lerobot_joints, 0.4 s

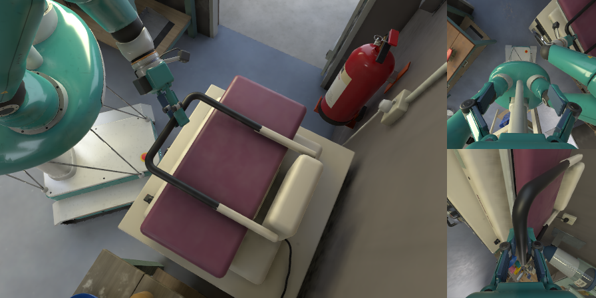R joints -15 33 139 -87 71 58, 395 -294 178, 25 -75 -62, 47 -46 75, 17. L joints -55 20 63 -12 113 52, 303 -4 548, 0 0 -100, 0 -100 0, 96. Torso joints 516. Camera 390 -637 827, 12 35 -93, 96 -28 2
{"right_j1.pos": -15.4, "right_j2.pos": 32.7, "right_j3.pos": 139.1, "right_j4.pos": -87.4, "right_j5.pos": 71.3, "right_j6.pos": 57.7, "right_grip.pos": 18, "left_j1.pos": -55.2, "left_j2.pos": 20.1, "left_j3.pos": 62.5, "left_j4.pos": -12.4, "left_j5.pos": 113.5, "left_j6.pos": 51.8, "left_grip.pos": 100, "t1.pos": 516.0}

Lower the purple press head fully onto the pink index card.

{"right_j1.pos": -15.3, "right_j2.pos": 32.7, "right_j3.pos": 139.2, "right_j4.pos": -87.2, "right_j5.pos": 70.2, "right_j6.pos": 57.6, "right_grip.pos": 60, "left_j1.pos": -55.2, "left_j2.pos": 20.2, "left_j3.pos": 62.2, "left_j4.pos": -12.4, "left_j5.pos": 113.7, "left_j6.pos": 51.7, "left_grip.pos": 100, "t1.pos": 515.1}
